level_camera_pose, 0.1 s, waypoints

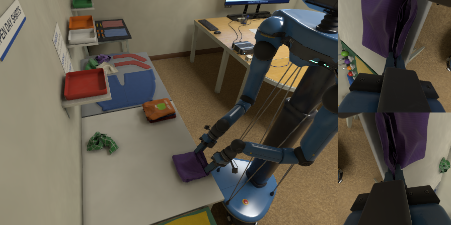R 205 993 727, -57 79 -24, -75 -61 -25, 9. L 247 993 598, -60 79 -16, 74 62 27, 9. Base. Camera 1023, 2 68 73, 100 -3 0
R551748432443579476425439475009 L562748400440579484574562527009 B500500500

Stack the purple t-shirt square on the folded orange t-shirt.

R550743432443579476425439476000 L561743399440579485574562527004
